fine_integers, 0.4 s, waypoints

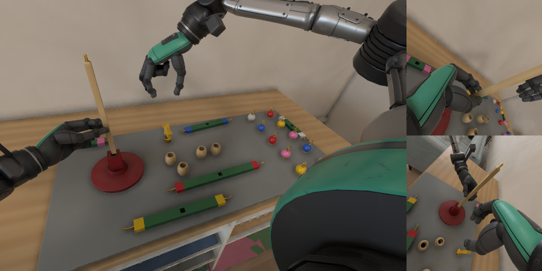R 519 -280 279, 0 1 -100, 45 89 0, 43, tips 14 18 125, 24 76 125, 6 76 126, -10 40 66, -21 39 60. L 568 -123 192, -27 -96 0, -95 26 16, 8, tips 15 -35 125, 24 -56 126, 7 -59 125, -10 -43 56, -22 -41 51. Base. Head -40 34. Camera 135 -57 518, 54 -53 -65, -64 -77 10
51903,-28004,27917,-7267,-30522,-72,4297,1449,1792,12479,2355,7586,12533,603,7592,12559,-962,4016,6626,-2128,3908,5981,56766,-12319,19163,10932,-12246,8893,779,1499,-3484,12454,2440,-5618,12621,666,-5908,12545,-1010,-4334,5556,-2182,-4142,5061,0,0,0,-6984,5991

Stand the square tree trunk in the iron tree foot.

51905,-28022,27897,-7267,-30521,-73,4323,1459,1761,12482,2354,7604,12536,601,7609,12564,-963,4020,6631,-2112,3906,5989,57123,-12127,18756,11014,-12117,8938,0,1515,-4567,12116,2319,-5008,12361,621,-5363,12307,-1024,-4363,5534,-2140,-4141,5061,13,-10,1,-6977,5976
